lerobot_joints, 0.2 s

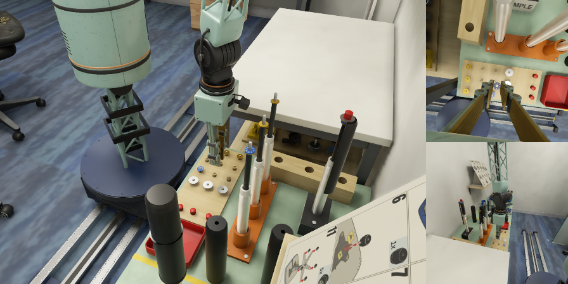R joints 78 66 125 0 -11 -27, 146 -558 113, 0 -1 -100, -78 -63 0, 21. Torso joints 218. Base. Camera -213 -1197 799, 36 67 -65, 88 -48 0
{"j1.pos": 78.2, "j2.pos": 65.7, "j3.pos": 124.9, "j4.pos": -0.1, "j5.pos": -11.1, "j6.pos": -27.0, "grip.pos": 12, "t1.pos": 218.0, "forward.pos": 0.0, "left.pos": 0.0, "turn_left.pos": 0.0}

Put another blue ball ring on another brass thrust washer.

{"j1.pos": 78.7, "j2.pos": 61.0, "j3.pos": 124.3, "j4.pos": -0.2, "j5.pos": -5.2, "j6.pos": -27.4, "grip.pos": 7, "t1.pos": 218.0, "forward.pos": 0.1, "left.pos": 0.1, "turn_left.pos": 0.0}
